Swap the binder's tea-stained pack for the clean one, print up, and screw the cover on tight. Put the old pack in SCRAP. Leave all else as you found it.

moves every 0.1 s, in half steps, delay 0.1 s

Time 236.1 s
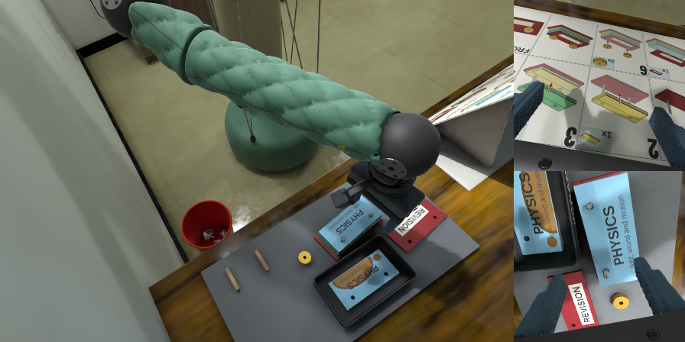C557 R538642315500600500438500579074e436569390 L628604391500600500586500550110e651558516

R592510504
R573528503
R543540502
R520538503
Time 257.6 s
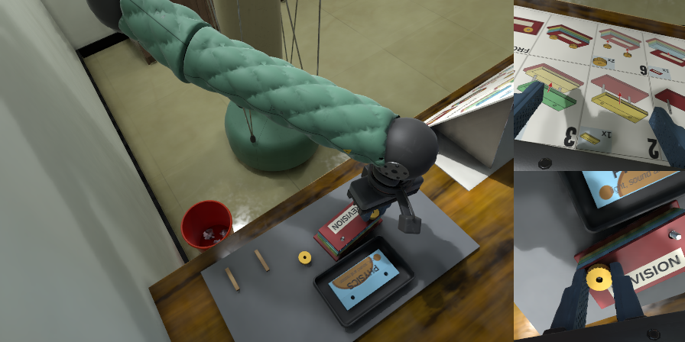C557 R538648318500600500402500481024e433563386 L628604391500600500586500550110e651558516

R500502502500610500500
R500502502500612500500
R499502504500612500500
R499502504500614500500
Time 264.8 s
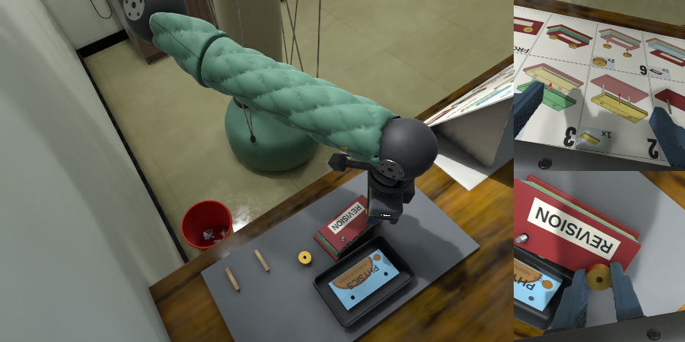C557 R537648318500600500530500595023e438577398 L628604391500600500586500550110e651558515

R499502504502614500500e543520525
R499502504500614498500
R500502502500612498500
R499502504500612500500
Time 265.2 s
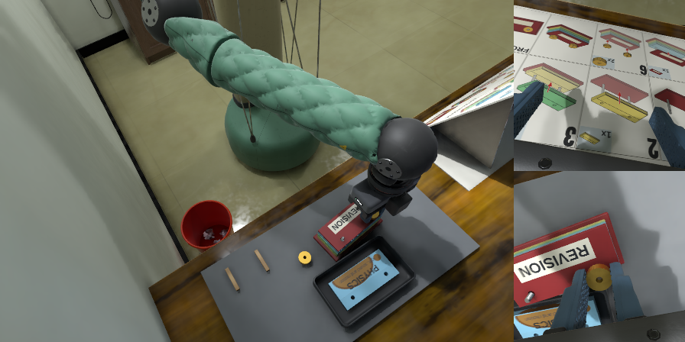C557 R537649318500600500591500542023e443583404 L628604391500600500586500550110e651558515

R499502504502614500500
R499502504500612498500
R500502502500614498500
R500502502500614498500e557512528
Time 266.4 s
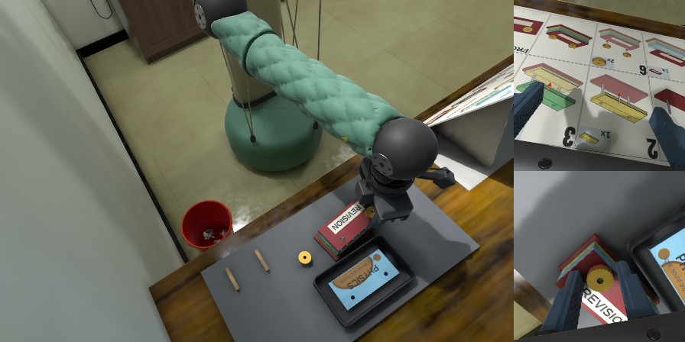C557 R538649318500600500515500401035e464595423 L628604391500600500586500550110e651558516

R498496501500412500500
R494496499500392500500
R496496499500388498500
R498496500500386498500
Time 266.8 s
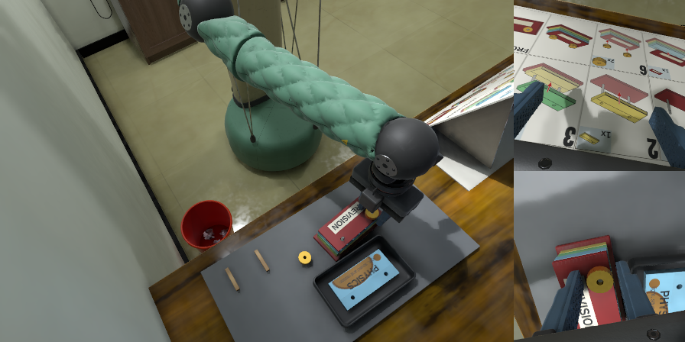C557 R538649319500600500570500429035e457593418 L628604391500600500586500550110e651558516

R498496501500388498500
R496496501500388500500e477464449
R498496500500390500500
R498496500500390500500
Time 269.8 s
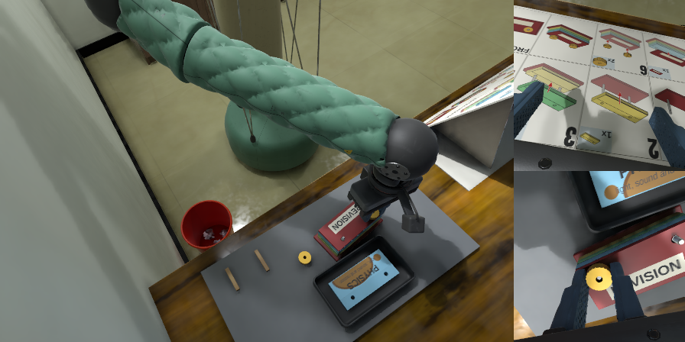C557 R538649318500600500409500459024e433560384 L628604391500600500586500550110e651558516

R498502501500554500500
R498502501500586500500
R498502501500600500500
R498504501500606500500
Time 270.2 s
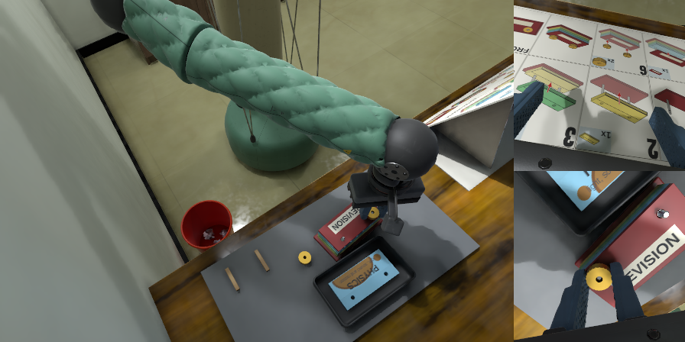C557 R538649318500600500400500504024e434563386 L628604391500600500586500550110e651558516

R498504501500606500500
R498504501500606500500
R498504501500604500500
R497504503500606500500
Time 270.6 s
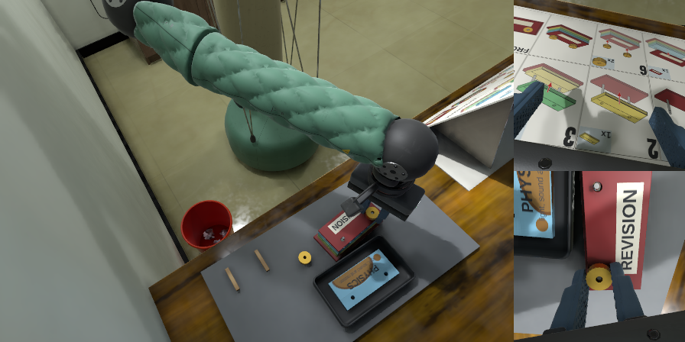C557 R538649318500600500430500572024e435569390 L628604391500600500586500550110e651558516

R497504503500608500500
R497504503500604500500
R497504503500604500500
R497504503500604500500
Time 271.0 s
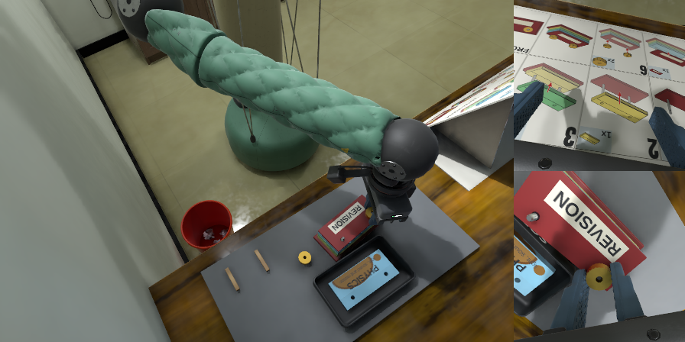C557 R538649318500600500500500600024e437575395 L628604391500600500586500550110e651558515

R497506503500606500500e538522522
R497506503500606500500
R497506503500606498500
R499506506500606498500
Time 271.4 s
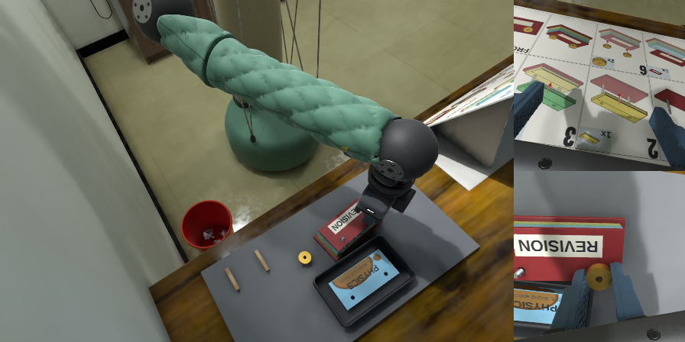C557 R538649318500600499577500564024e442582402 L628604391500600500586500550110e651558515

R499506506502604500500
R499506506502604500500
R499506506502590499500
R499506506500574498500
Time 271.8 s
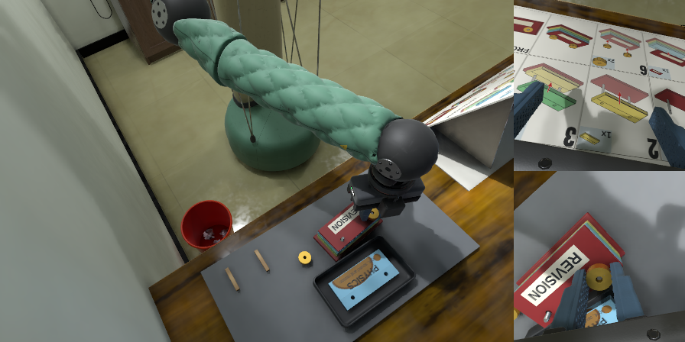C557 R538649318500600500600500505024e447586407 L628604391500600500586500550110e651558515

R499506506500554500500
R499506506500536500500
R499506506502530499500
R499506506502528499500e523496499
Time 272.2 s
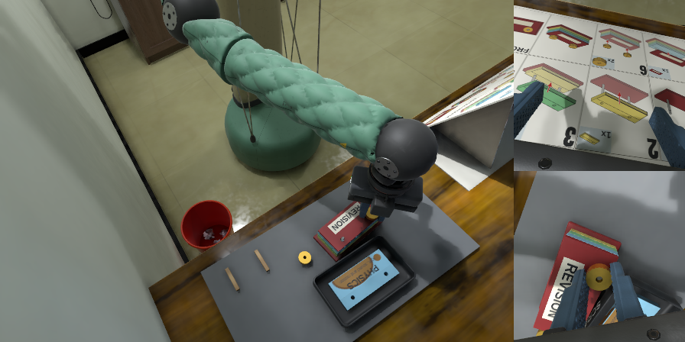C557 R537649318500600500594500467024e451590412 L628604391500600500586500550110e651558515

R499506506500530500500
R499506506500530500500
R499506506500528500500
R499506506502528500500
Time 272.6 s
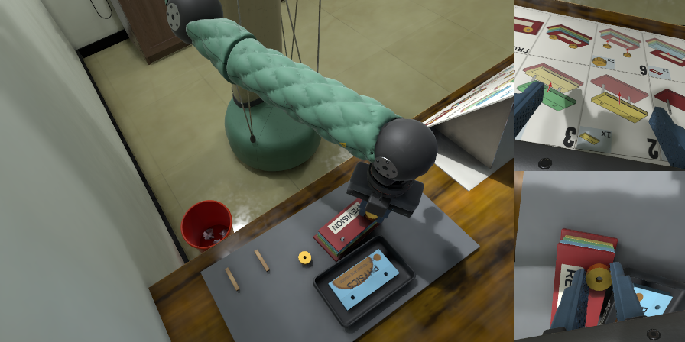C557 R537649318500600499585500448024e452590414 L628604391500600500586500550110e651558515

R499506504502528499500
R499506504502530499500
R499506504500530500500
R499506504500530500500
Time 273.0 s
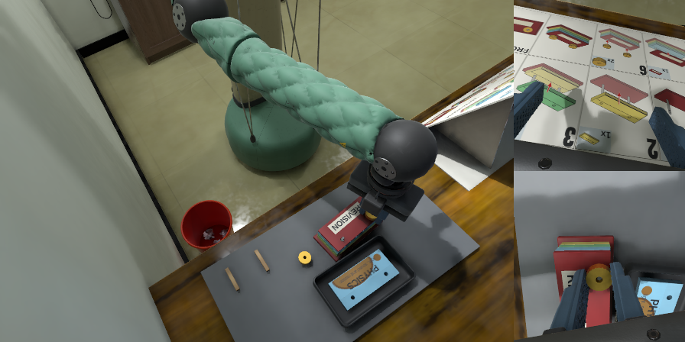C557 R537649318500600500575500433024e455591415 L628604391500600500586500550110e651558515

R499506504500530500500
R499504504500528500500
R499504504500530500500
R499504504500530500500
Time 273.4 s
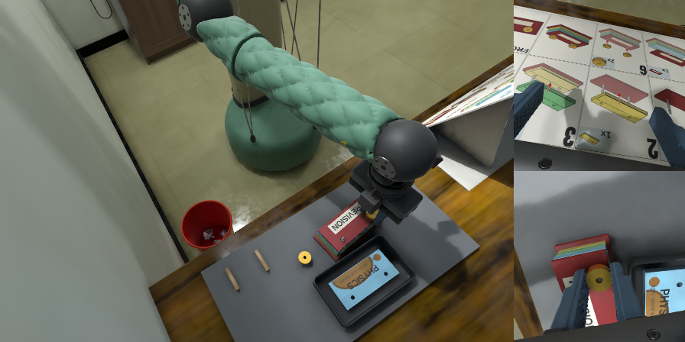C557 R537649318500600500559500420023e457593417 L628604391500600500586500550110e651558515

R499504504500530500504
R499504504500528498500
R499504504500522498500
R499504504500516500500
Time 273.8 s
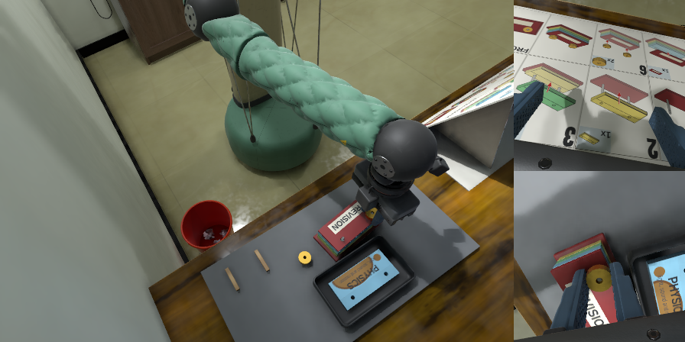C557 R538649318500600500542500409023e460594419 L628604391500600500586500550110e651558515

R499504504502512500500
R499504504502510500500
R499504504500510498500
R499502504500510498500e511492490
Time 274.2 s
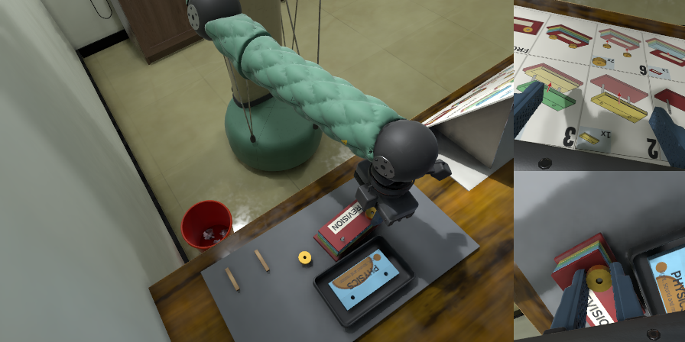C557 R538649318500600500535500406023e461594420 L628604391500600500586500550110e651558515

R497502503500512500500
R497502503500512500500
R499502504500512500500
R499502504502512500500
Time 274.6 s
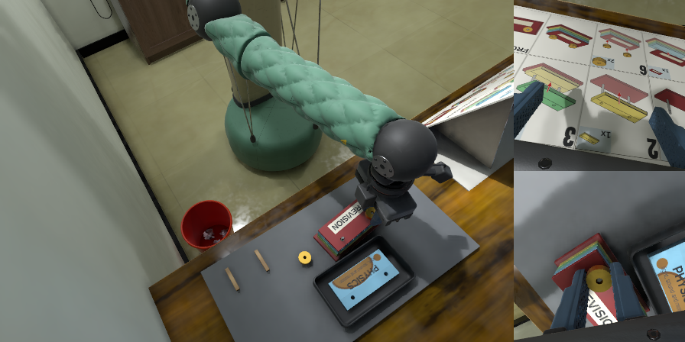C557 R538649318500600500528500404024e461594421 L628604391500600500586500550110e651558515

R498496501500498500500
hold
hold
hold
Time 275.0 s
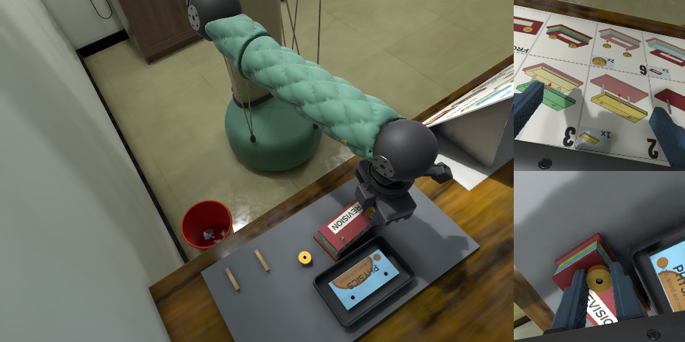C557 R538649318500600500528500404023e461594421 L628604391500600500586500550110e651558515

hold
R498496501500498500521
hold
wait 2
R498492501500496498500
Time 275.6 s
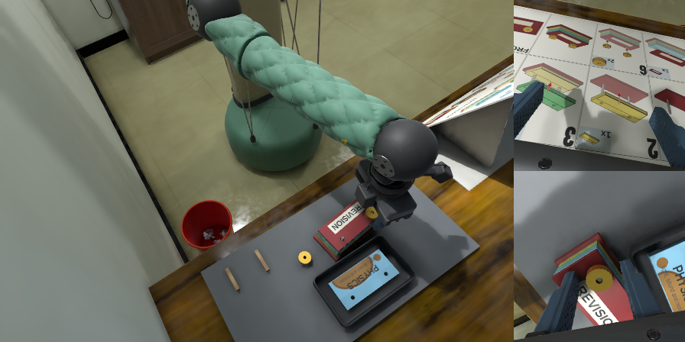C557 R538649318500600500529500404044e461594421 L628604391500600500586500550110e651558516

R498474501500484498500
R492460498500466500500
R478462488500442500500
R462472480500422500506
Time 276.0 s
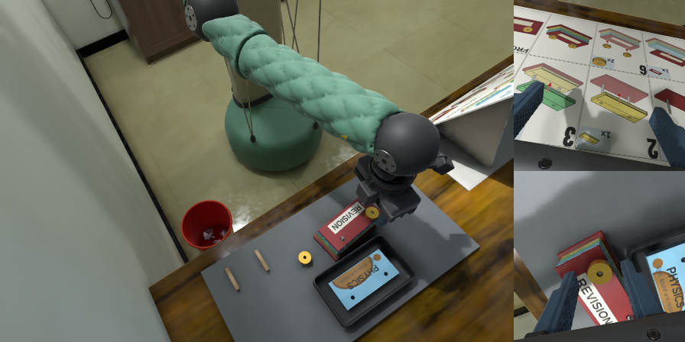C557 R537645318500600500541500409044e459594419 L628604391500600500586500550110e651558516

R448486475500410500500
R445494472500406500500e445464445
R445498472500406498500e447462448
R445498472500406498500e452460451
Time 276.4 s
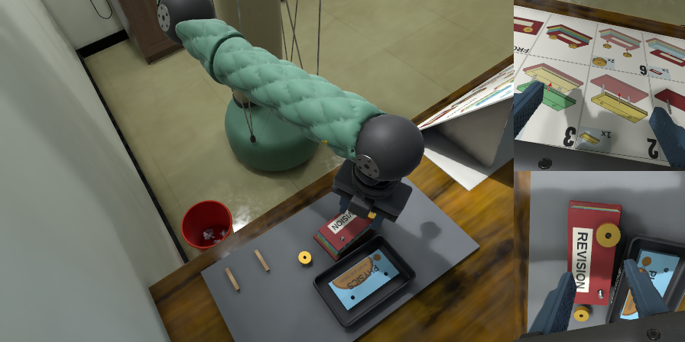C557 R528642313500600499587500451050e445589411 L628604391500600500586500550110e651558515

R447496473500406500500
R447496473500406500500
R445498474500404500500
R447498473500406500500
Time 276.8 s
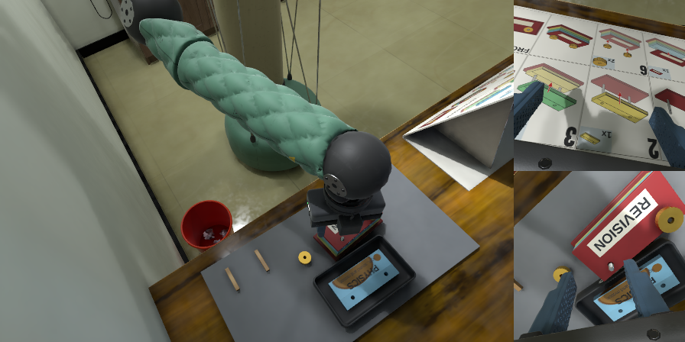C557 R515642306500600500596500528050e429580401 L628604391500600500586500550110e651558516

R449496473500406500500
R452504476500408500500
R465526483500412500500
R482540491500422500500
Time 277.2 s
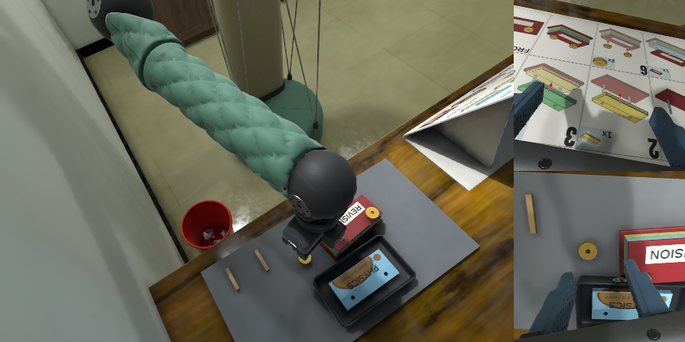C557 R506643301500600500563500578050e421574397 L628604391500600500586500550110e651558516

R492542498500440500500
R498534501500458500500
R501516504500480500500
hold
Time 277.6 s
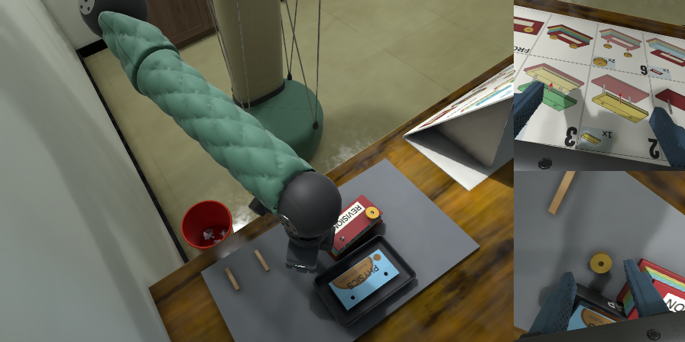C557 R503652300500600500520500598050e421572395 L628604391500600500586500550110e651558515

hold
hold
hold
hold
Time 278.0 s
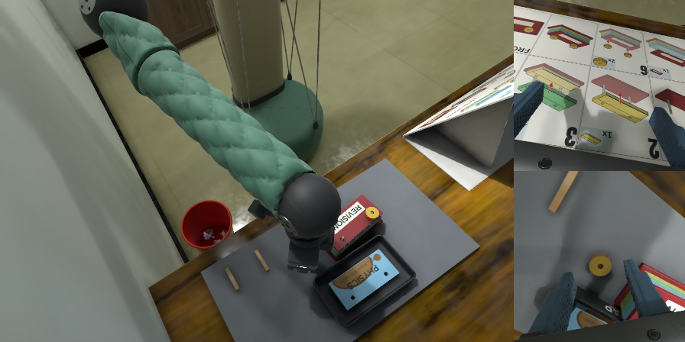C557 R503652300500600500519500598050e421572395 L627604391500600500586500550110e651558516

R503496503
hold
hold
hold
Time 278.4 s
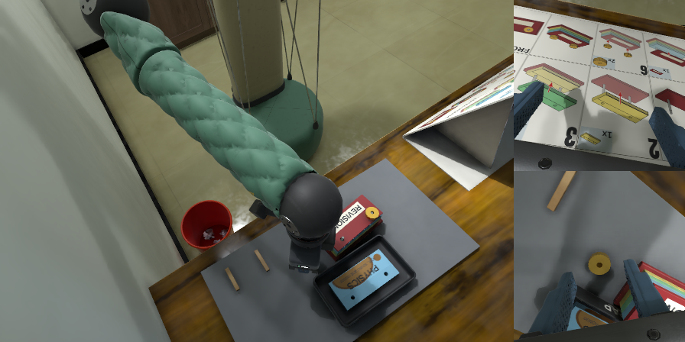C557 R503652300500600500519500598050e422572395 L628604391500600500586500550110e651558515

R499502504498486500494
R499508504498470500500
R499512504500458500500
R501516502500456500500
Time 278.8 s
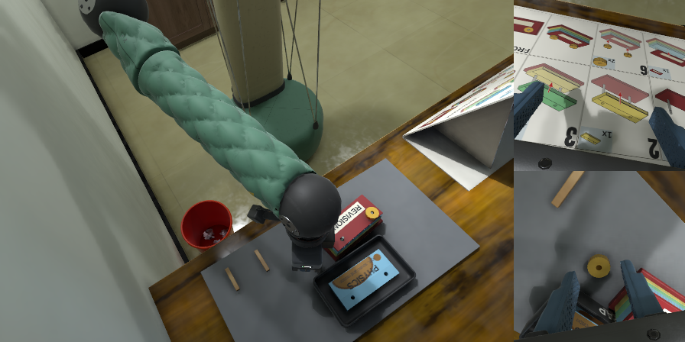C557 R503654300500600500505500600044e421572395 L628604391500600500586500550110e651558516

R500522502500468500500
R499524504500484500500
R501516504
R499506504500500500471
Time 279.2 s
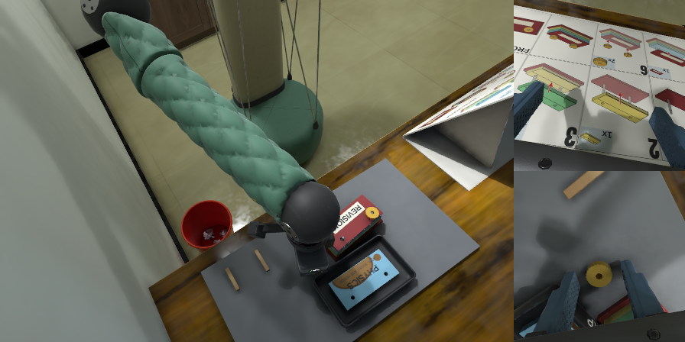C557 R503659300500600500485500599044e422572394 L628604391500600500586500550110e651558516

R500498502
hold
hold
hold
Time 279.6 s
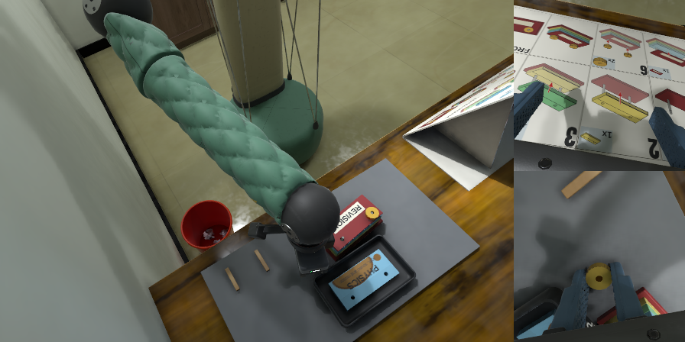C557 R504660300500600500485500599024e423572395 L628604391500600500586500550110e651558516

hold
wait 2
R500478502498488500500
R501460504498474500500
R503440505500456500500
